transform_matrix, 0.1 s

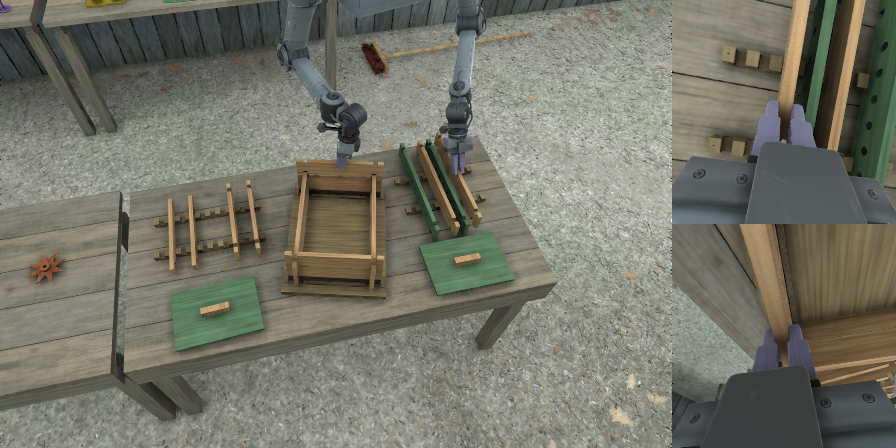R 277 -258 195, -8 -16 -98, 89 -46 0, 14. L 411 150 105, 49 -10 -87, -21 -98 0, 14. Base. Camera 1258 -727 1390, -52 24 -82, 42 91 0
right matrix: 0.455 0.887 -0.078 0.277 0.873 -0.462 -0.159 -0.258 -0.177 0.004 -0.984 0.195; gripper: 0.014
left matrix: 0.848 -0.205 0.489 0.411 -0.177 -0.979 -0.103 0.150 0.499 0.001 -0.866 0.105; gripper: 0.014
base: 0.000 0.000 0.000

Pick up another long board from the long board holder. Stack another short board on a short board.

right matrix: 0.456 0.886 -0.078 0.277 0.872 -0.463 -0.158 -0.258 -0.176 0.005 -0.984 0.183; gripper: 0.000
left matrix: 0.848 -0.205 0.489 0.411 -0.177 -0.979 -0.104 0.150 0.500 0.001 -0.866 0.106; gripper: 0.000
